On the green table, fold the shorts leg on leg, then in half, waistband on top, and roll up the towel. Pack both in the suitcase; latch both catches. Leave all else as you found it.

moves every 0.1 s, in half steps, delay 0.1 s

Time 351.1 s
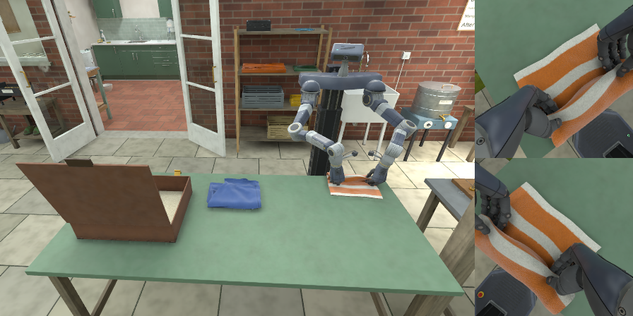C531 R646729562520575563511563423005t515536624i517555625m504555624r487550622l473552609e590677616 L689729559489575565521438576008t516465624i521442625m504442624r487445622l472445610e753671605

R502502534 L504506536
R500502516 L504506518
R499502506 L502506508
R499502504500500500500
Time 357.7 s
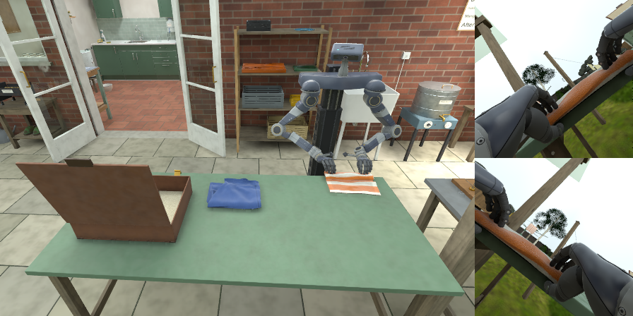C531 R644732580510554416512416448032t515525624i521571625m504572625r487570622l472570609e573701677 L689732577479554418519584550030t515475624i521430625m504430625r488431621l473428610e772702664

R502494501502500500500t500503500i500495500m500495500r500496500 L498492500502500500500t500497500i500505500m500504500l500504500
R500494502t500504500m500495500 L500492502t500497500m500504500
R500496502502500501500t500505499m500499500r500496500l500498500 Lt500495499i500503499m500501500r500504500l500504500
Rt501517495i499492497m500496498r500496500l500498500 L500498500t501483495i499509497m500504499r500504500l500505500
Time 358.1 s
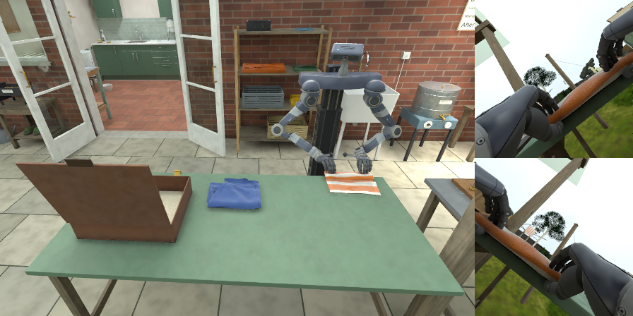C531 R644731580510553416512415448024t515528624i521566625m504566626r487565622l472566609e573701677 L689731577479553418519585550021t515472624i521436625m504435625r488436621l473433610e773702664

R500500502500500500500t502526491i499486496m500493497r500496500l500497500 Lt502475491i499514496m500506498r500504500
Rt502522492i499488496 Lt502481493i499510497m500505498
Rt501514495i500491498 Lt501490496i500507498r500502500l500502500
Rr500498499l500498500 Lt501492497i500506498m500503499r500503500l500502500
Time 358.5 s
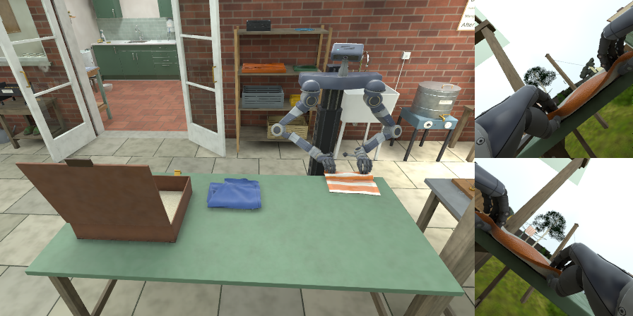C531 R644731580510553416512416448010t516539622i521563625m504564624r487562622l472563609e573701677 L689731577479553418519585550005t516460621i520442624m504438624r488440622l472438610e772702664

Rt500509497i500492498m500496499r500497499 L500500502t500496499i500504499m500502500l500502500
Rt500506498i500494498 Lt500499501i500502500
Rt500507498i500493498 Lt500499500i500503500r500502500l500502500
R500500500502500500500t501512496i500491498m501495499 L500498502502500500500t500494498i500506498m500503499
R502498500506500499500t502522490i499486495m501492497 L498498500506498499500t501488495i500509497m500504499r500502500l500502500
R504496499510500500500t502523489i499485495r501497500l500499500 L496496499510498500500t501483493i500511496m500506498
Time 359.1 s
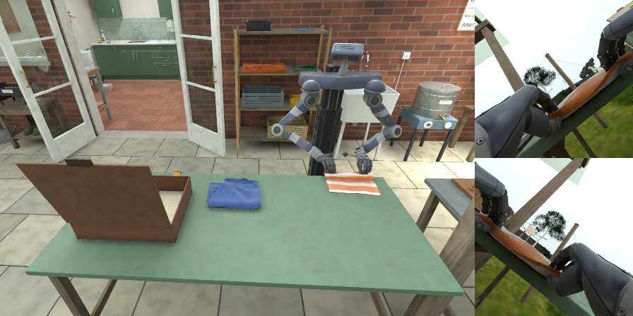C531 R644731580510554416512416447010t516538623i521563625m504563625r487561622l472561609e573701677 L689731577479554418519584550006t516462622i521442625m504439624r487443622l472441610e773702664

R502496500515500501500t502524489i499484495m500492497 L498496499514500499500t502477490i499514495m500507498
R501494498516500498500e494496499 L500494500518502498500e500502516
R501490496520500497500m500492497l501499500e490494492 L500490498520500499500t502477489m501506498r500502500l500501500
R499488494524500498500t502524489i500484494m501491497r500497500l501498500e493494496 L501486494522498499500t503476489i500515494m501507498r500503500l500502500
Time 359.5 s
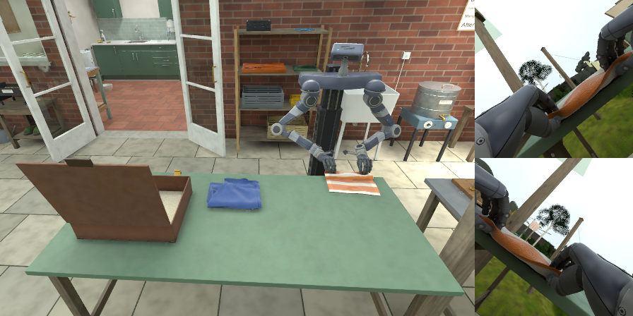C531 R644730579511562422511421439008t517539623i520561625m504562625r488559622l472560609e573701678 L688730577480562424520578559003t516460622i520443625m504442624r487444622l472443610e772702667

R498482492529502499500 L500482492526500498500i500516494
R498478490531502499500t502525488r500497500 L500476490531500499500
R500476490532500497500i499484494m500491497l500499500 L500474490534500498500t502475488m500507497r500502499l500502500
R499474488534500498500 L499476488536500498500i499517494m500507497
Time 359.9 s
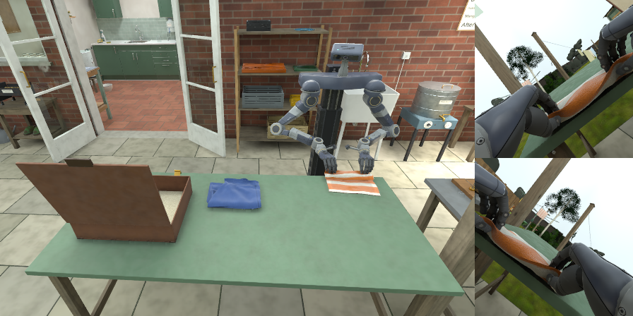C531 R644727578511577437510436424006t517540623i521560625m505561625r487558622l473558609e572700676 L688727575481576438520565574002t516460623i521443625m505443624r487446622l472444610e772703667

R499476488536500498500r500498499 L499478488536500498500r500502500
R501480487536500498500l500499500 L497480488534500498500t502474487
R501480485536500498500t502526488i499484494r500498499 L499480486534500496500t502473487m500507497r500502500l500501500
R500480482536500498500 L498480482536500498500t502472487i497516493
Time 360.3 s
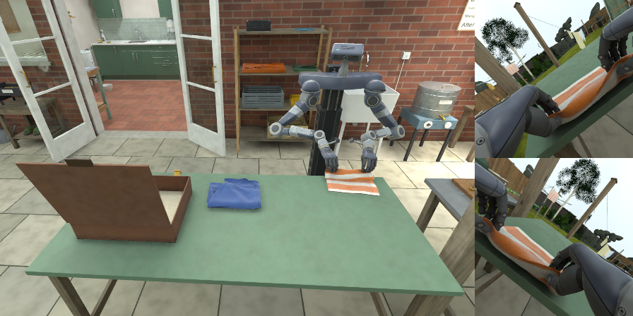C531 R644723575512590459509458410006t517539623i521559625m504560625r487556622l473557609e568695662 L688723573482590461521542588001t517461623i523445625m504444624r487448622l472446610e772700653

R499480478536500496500m500492497e491448418 L497480478536500498500
R498482476536500496500r500498500l500499500 L498482474536500498500
R498486474536500498500 L498486472536500498500i500517493l500501500e492450422
R499490471536500498500m501492497 L498490472536500498500i500517493m501507498r500501500e488450429
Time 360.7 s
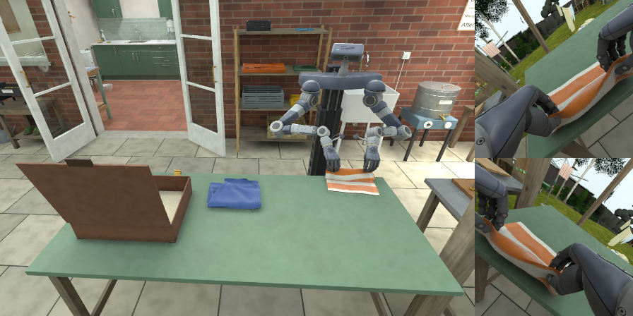C531 R644719571514598486509484402005t517539623i522559625m504559625r487556622l473557609e567685645 L688719568484598488522515596001t515461623i520444625m504445624r487449622l472447610e771692634

R499496471536500498500t502526487i498484494 L497496470535500500500e480458439
R499500469536500498500 L497500470535500500500
R499502467534500496500m500492497 L499502467534500498500t503471486i499517493
R499504467534502496500t502527487 L498504466534500496500
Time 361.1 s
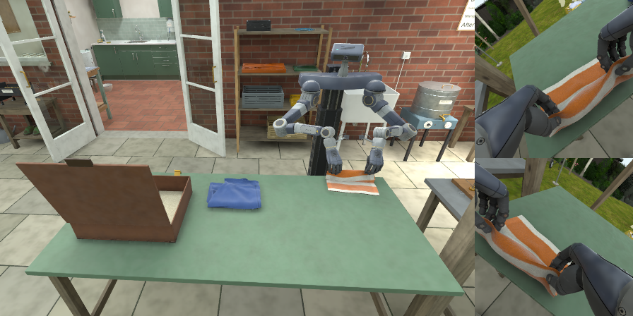C531 R644718565516598514509512401004t517539623i520559625m504559625r487555622l473556609e570676631 L687718562486598516522488597001t515461624i520445625m505446624r487450622l472448610e767683620

R497506468534502498500i500484494r500499500 L499504467534500498500m500506497
R497506468533500499500 L499506469533498499500m500507497r500501500l500501500
R499510469530500497500m501492497r500499500l500499500 L499512469530498497500i498517493
R498516472530500497500i500483494 L498518472530500497500
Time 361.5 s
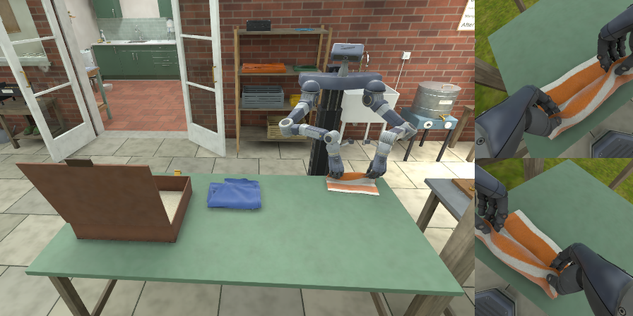C531 R643719558518590539509538408004t517539623i520559625m504558625r487554622l473556609e578671621 L687719555487590541521462590001t516462624i522446625m505446624r487450622l472448610e758676610

R498522476529500499500 L498522474528500498500t503470486
R499526478524500498500r500499499 L499526478524500498500
R498528484518500498500t501528487m500491496 L501528485518500500500
R498528490512500499500r500499500 L502528491512500499500t504469485
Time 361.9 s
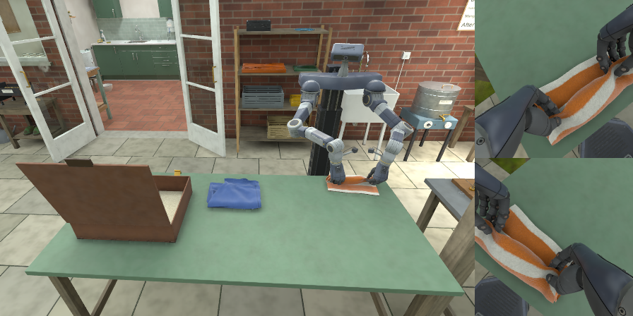C531 R643724553519579558511557418004t518539623i523558625m505558625r487554622l472555609e590668612 L686724550489579560521443579001t515462624i520446625m505447624r487451622l472449610e745672603

R500526498508502500500l500499500 L501526498508498498500
R499522504504502501500i497483493r500498500e513498495 L501520504504498499500
R500512508e503498497 L502514510
R499502513 L503508514
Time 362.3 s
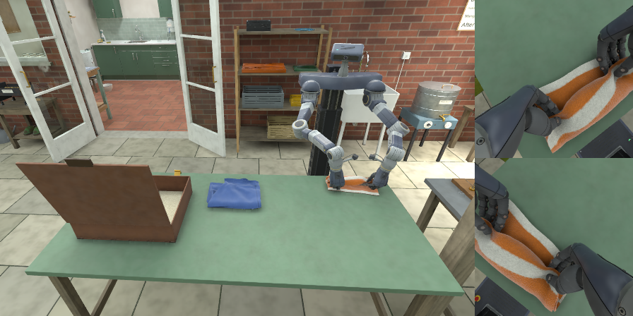C531 R643729551520575563510563423004t517539624i522558626m504558625r487553622l472554609e595668610 L686728548488575565521437575001t515462624i520446625m505447624r487451621l472449610e740671601

R501502520 L505506519i500518492
R500504525 L504506526
R499504529 L505506532e525510509
R500502535 L504506536
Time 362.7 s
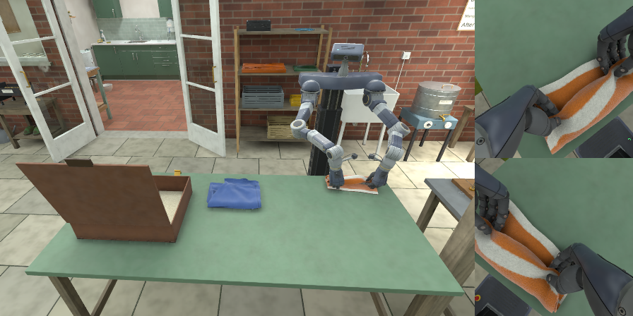C531 R643729554520575563510562422003t517540623i521558626m504558625r487552622l472554609e592670612 L686729551488575565520438575001t514462624i517445625m505447624r488452621l472449610e742673603

R501502541 L506504542
R502502545 L505504546
R501502549 L505506550
R501504547 L505506546
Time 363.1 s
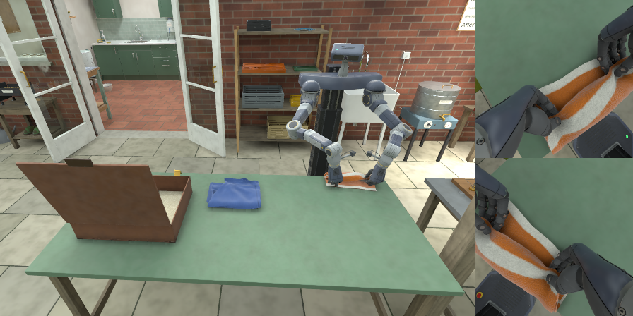C531 R644729562520575563510562422003t517540623i521558626m504558625r487552622l472554609e586673616 L687729559488575565520437575001t514462624i517445625m505447624r487452621l472449610e749676606

R501502529 L503504530
L503504514
hold
hold
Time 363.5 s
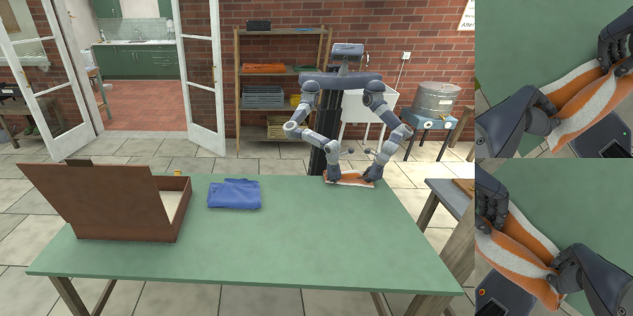C531 R644729568520575563510562422003t517540623i521558626m504558625r487552622l472554609e583675619 L687729565488575565520438575001t514462624i517445625m505447624r487452621l472449610e752679609

L501502506
R499498504 L501500506
R499496502 L501500504
R498496500498500500500 L503498503
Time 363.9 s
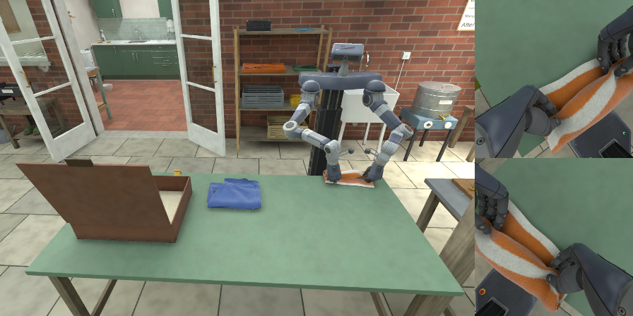C531 R644729568520575563510563423003t517540624i521558626m504558625r487552622l472554609e583675619 L687728565488575565520437575001t514462624i517445625m505447624r487451621l472449610e752679609

R500496502486500501500t501521491i500486495m500493498r501501500l500501500e485496508 L503498503
R502496501472500502500t499507497i500494498m500498499r501505500l500505500
R502494501472500502500t498496501i500500499m500501500r500507500l500506500
R502496501478500501500t498493501i499502500m501503500r500508500l501507500
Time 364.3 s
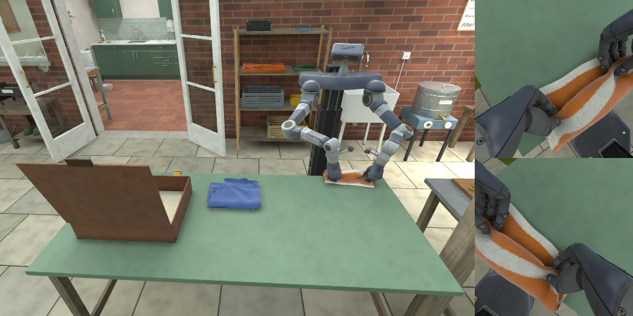C531 R644728567519580557510557418004t517540624i521559626m504558625r487553622l472554609e580675621 L687728565488575566520437575001t514462624i517445625m505447624r487451622l472449610e752678609

R502498500480500501500t498492501i500503500m501504500r500506500l500506500
R501498498480500501500t498493501i500503500m501504500r500504500l500505500
R500496500480500501500t498493500i500504500m500503500r500504500l500505500
R500496502478500503500t498493500m500502500l500504500 L501502504498500499500t504470486i503518493
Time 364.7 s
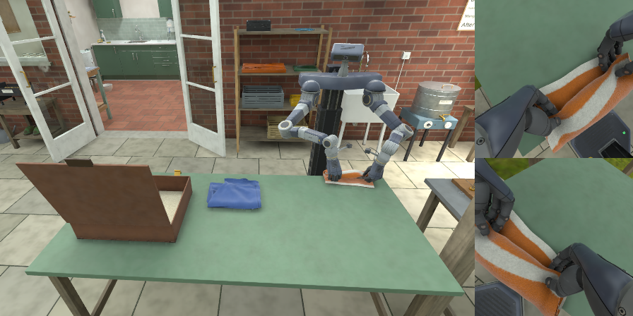C531 R644728566519590540509539409015t515532625i521562626m504562626r488562622l473563609e576676625 L687728565488575566520437575001t514462624i517445625m505447624r487451622l472449610e752678609

R500496500478500503500t499493499i500503500m499503500r500504500l500504500 L499500502485500499500t503476490i503514494m500504498r500498500l500498500
R502496500480500501500t499494500i500503500r500503500l500503500e487504515 L499498502472500502500t501492497i502503498m499498500r500493500l499493500e529510520
R500496502476500502500t499496500i500502500m500502500 L499498504470500503500t498502500i498496499m499495501l500493500
R501496504472500502500m500502500 L499498502476500502500t498504500i499497499m500495501r500492500
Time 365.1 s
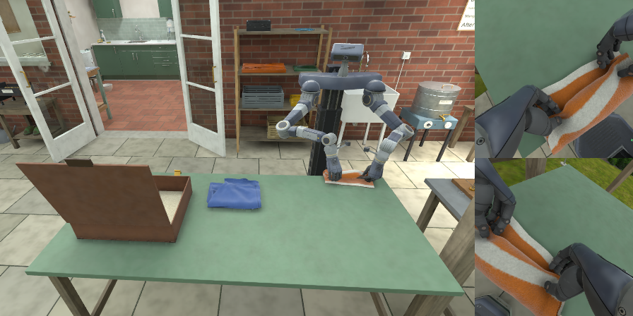C531 R644727565517595525509524403026t515525624i521565626m504565626r487566622l473568609e573678629 L687728564488581558521445581001t517462624i522445626m504446624r487449621l472447610e755679611

R499496506472500502500m500501500r500501500l500501500 L500498500478500501500t498507501i499495500m500494501r500492500l501494500
R499496506472500502500i500501500m500501500l500501500 L500498500478500503500t498506500i499495500m500495500l500494500
R501496506472500502500t499500500 L498498500480500503500t499508500i500495500m500495500r500494500l501494500
R501494506472500502500t499501500 L500496500480500501500l500495500
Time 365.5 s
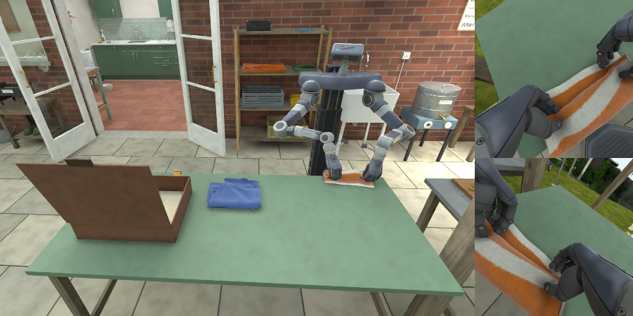C531 R644726565515599504509503400029t515523624i521567626m504567626r487567622l473569609e570682636 L687728564487590542522461589014t515468625i521439625m504438625r487439621l472439610e760682615

R500476508478500501500t499502500e491508523 L500496500478500501500t499508499i501496500m500497500r500496500l500495500
R501460512485500499500 L500496500478500501500m500497500r500497500l500496500
R503470532t500503500 L500496502476500502500t499505500m500498500
R504488554500500500500t501502500 L501496504472500502500i500499500r500498500l500498500e518514526
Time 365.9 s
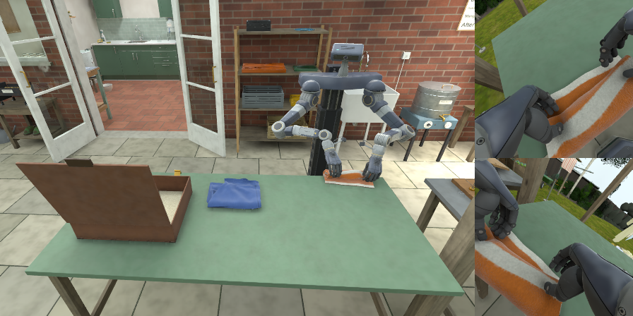C531 R644721566515598487509486401028t514524624i521567626m504567626r487568622l473570609e568685642 L687727562487595527522476595025t515475624i521434625m504434625r487434621l472432610e763685619

R505498565502500501500 L501496506472500502500
R504502563504500501500t501499500i500501500m500501500r500502500l500502500 L500496508472500502500r500502500l500502500
R503512540506498499500e493502516 L500496508472500502500t500494500i500502500m500501500r500506500l500506500
R501522514508498498500t500498500i500502500m500503500r500502500l500503500 L501494506472500502500t500498500i499500500r500503500l500503500
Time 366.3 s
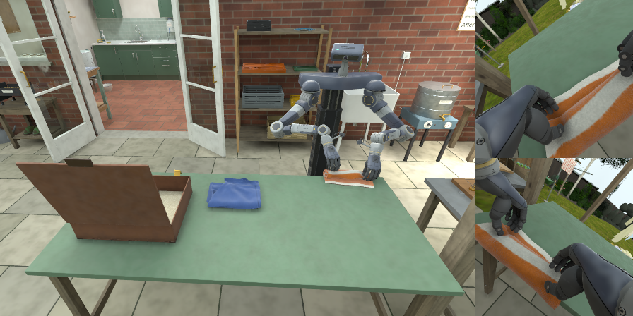C531 R645720579515598488508487401027t515526624i521568626m504567626r487568622l473570609e567688648 L686726562485599506522497598029t515477624i521433625m504433625r487433621l472431610e767689626

R501526504508500500500m500502500 L501476506478500501500t500494499i500502499m500502499r500504500l500504500
R501528506506500501500t500497500i500503500m500503500r500502500l500502500 L501460512486500501500t500499500i500498500m500499500r500495500l500495500
R501520506t500498500r500502500 L501470533m500498500e511498510
R501510506498500500500l500501500 L504488554500500500500
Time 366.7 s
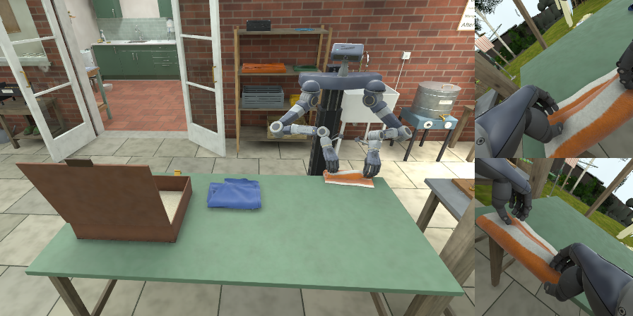C531 R646725581515599493509492401030t515524624i521569626m504570626r487570622l473572609e567688649 L686722563484598491522513597023t515473624i521435625m504435625r487437622l472436610e768692632

R501506506r500501500 L505498565502500500500
Rr500501500 L504502563504500499500t500502500i500499500m500498500r500498500l500498500
L503512538506500499500r500499500
L501522514508500498500t500503500i500498500m500498500r500498500l500498500
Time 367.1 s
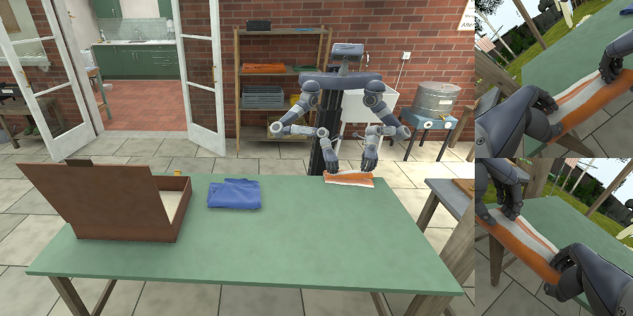C531 R646727582515599492509491401034t515522624i521572626m504572626r487572622l472573609e567689650 L687720576484598490522513597026t515473624i521433625m504432625r487432622l472430610e771695638

L499528504508500500500e502498500
Ri500500499m500500499 L499526504506500501500t500503500i500497500m500498500r500497500l500497500e502498500
L501520506e499504506
L499512506498502500500m500498500
